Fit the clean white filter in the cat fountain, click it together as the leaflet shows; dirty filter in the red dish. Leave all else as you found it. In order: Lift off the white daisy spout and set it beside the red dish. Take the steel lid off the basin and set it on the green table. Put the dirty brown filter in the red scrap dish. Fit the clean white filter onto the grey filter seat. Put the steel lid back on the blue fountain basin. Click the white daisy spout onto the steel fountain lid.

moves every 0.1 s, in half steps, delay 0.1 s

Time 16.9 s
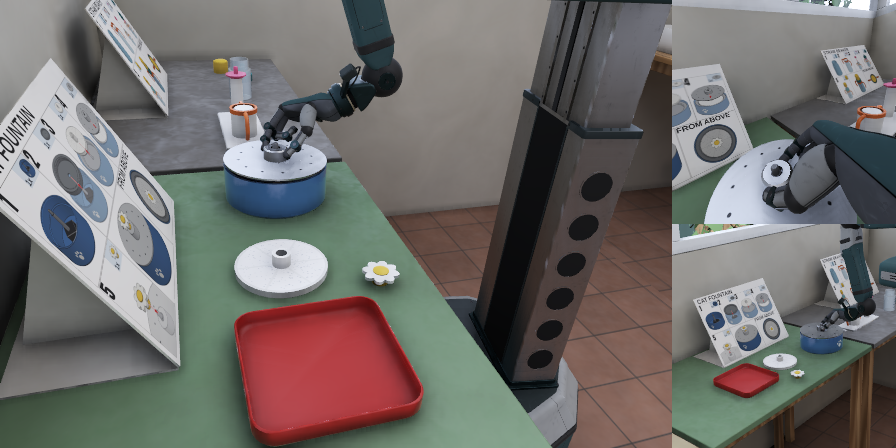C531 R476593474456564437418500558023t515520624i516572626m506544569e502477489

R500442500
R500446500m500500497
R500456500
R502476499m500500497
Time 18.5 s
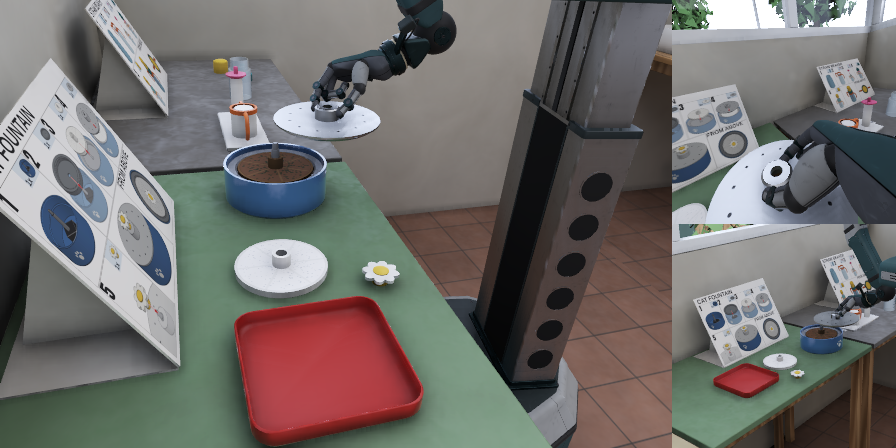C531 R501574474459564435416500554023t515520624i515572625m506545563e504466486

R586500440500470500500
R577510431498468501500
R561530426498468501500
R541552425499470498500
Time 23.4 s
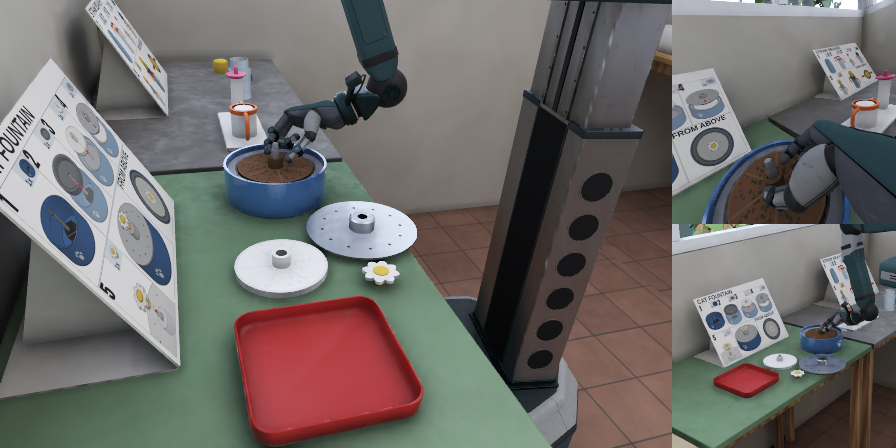C531 R476597475451559436420500560021t515522624i515572625m506544574e502483489

Rt500503500
Rt500503500i500497500
Rt500503500i500496500
Rt500503500
Rt500503500i500496500
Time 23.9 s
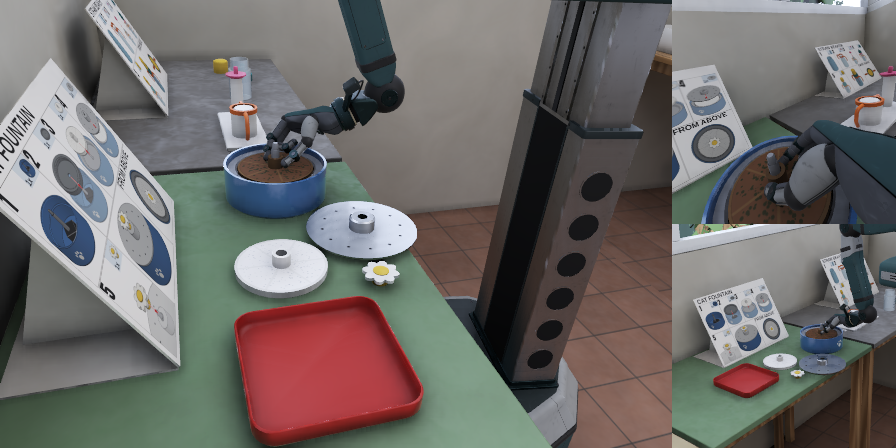C531 R476599474452559435420500560015t515525624i516567625m506544574e503485489

Rt500499500i500501500
Rt500505499i500495499m500500499
R500496500t500511497i501489497m500500497
R500482500t501515496i502485496
R500466500m500500497
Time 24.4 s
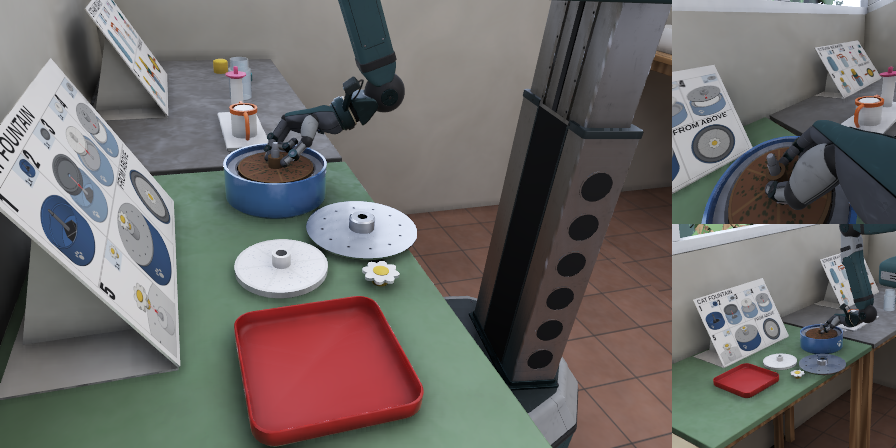C531 R476598474452559435420500560012t515528624i515565625m506544572e503485489

R500450500t502514497i502486496m500500497
R500440500m500500497
R500436500t502515496m500500497
R501440493500498500500m500500497
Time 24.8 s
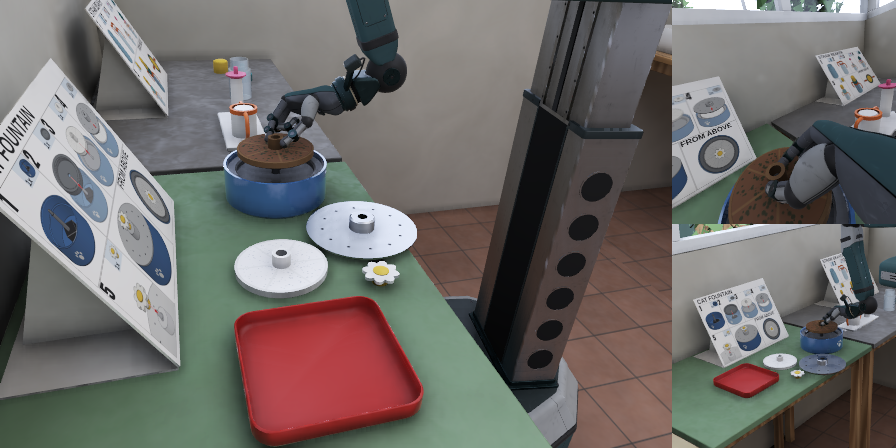C531 R476588475452559435420500560011t515528624i515565625m506544569e502476489

R505452466500492500500
R511468434500482500500m500500497
R515484407500476500500
R518494394500474500500
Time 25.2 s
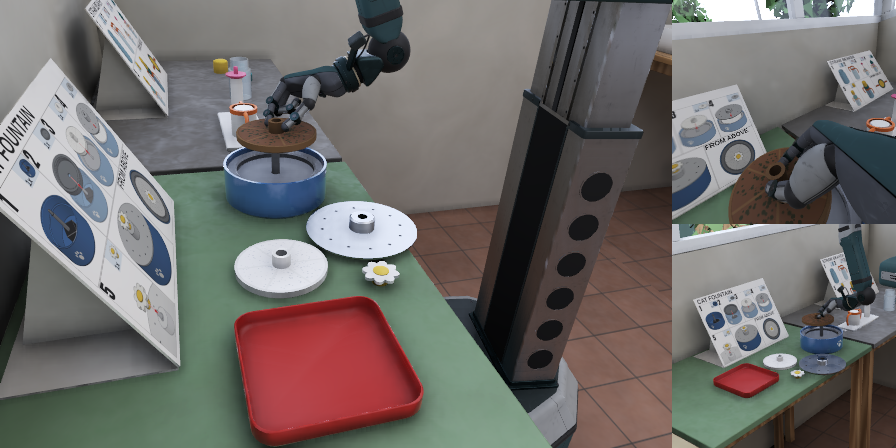C531 R478579466457560432415500553011t515528624i515565625m507544565e504465484

R519502392498474501500t501514496m500501498
R521504391498474501500
R521508391500474500500
R520510389500474500500
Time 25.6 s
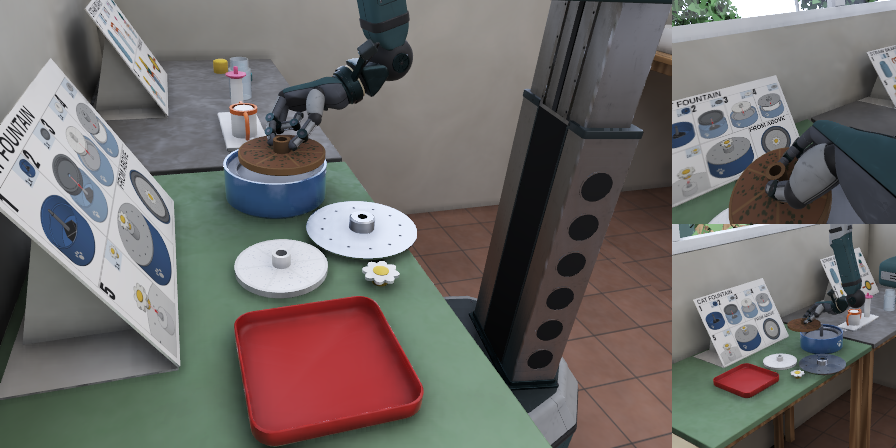C531 R482579444470559425407500537012t515528624i515565625m507545563e509464469

R521514391500476500500
R521516391500476500500
R522518393500478500500
R522520393500478500500
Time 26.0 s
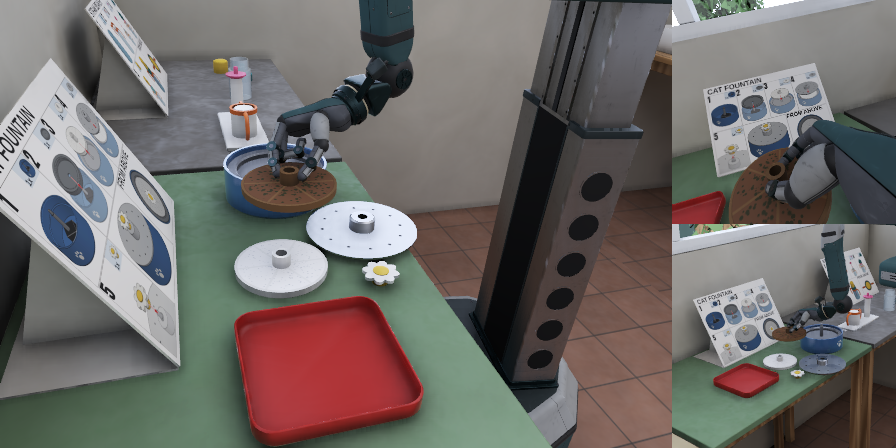C531 R486583421484559421402500520012t515528624i515565625m507545563e516466456

R520522393500480500500
R520524393500480500500
R521526395500482500500
R522530397500482500500
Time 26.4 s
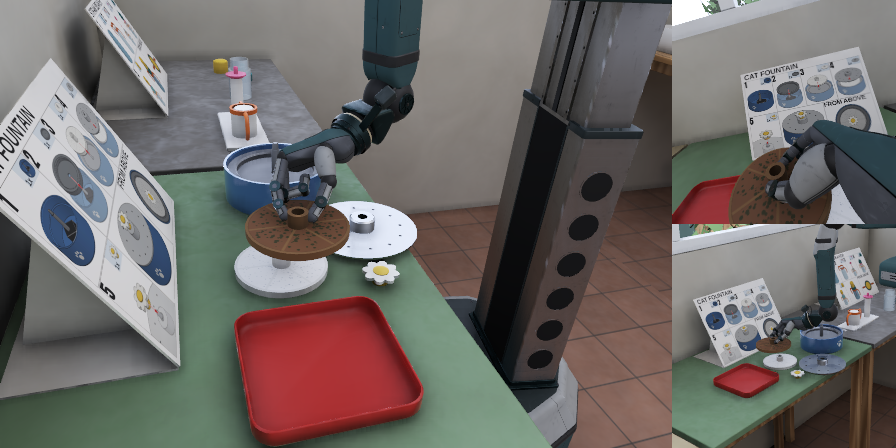C531 R490588399496559419400500505012t515528624i515565625m507545563e524470446

R519532396500484500500
R517534397500484500500
R519536401500486500500
R517534406500486500500
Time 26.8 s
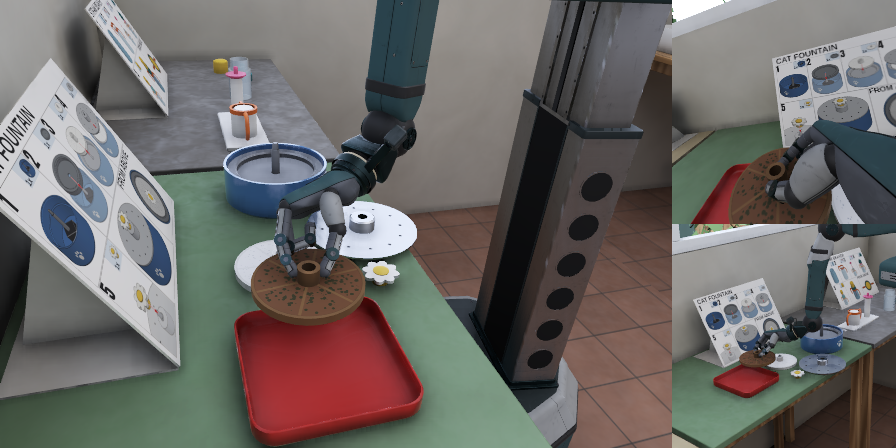C531 R494595377505559419400500493012t515528624i515565625m507545563e531479438

R514528426500490500500
R509518451500494500500
R503510476
hold
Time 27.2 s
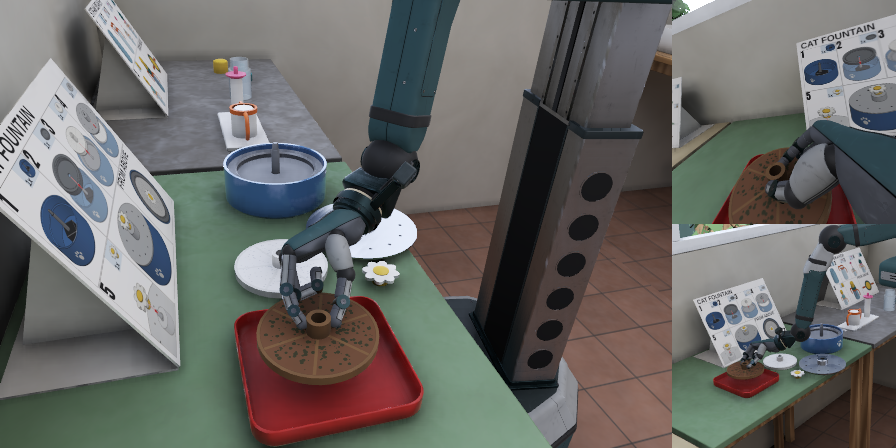C531 R497600363511559420401500487012t515528624i515565625m507545563e537488435

R498500501500500500500
R499498503
R499502503
R501514502
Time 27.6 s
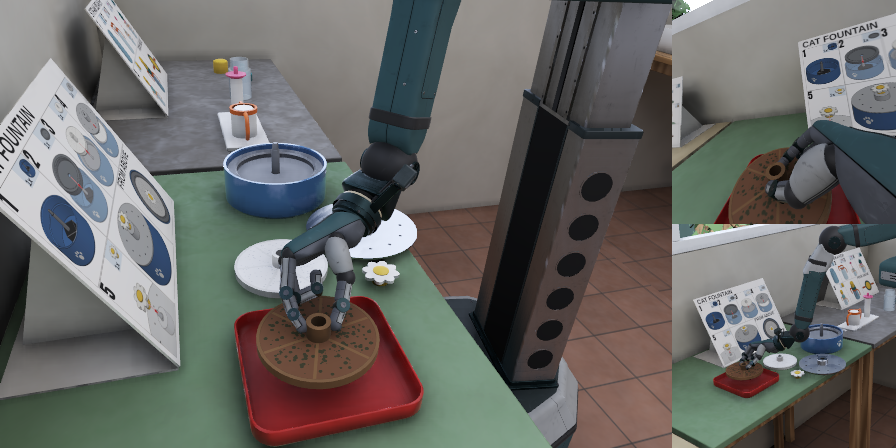C531 R497600363511559420401500487012t515528624i515565625m507545563e537489435

R501526502
R501534502
R499536503
R499532503
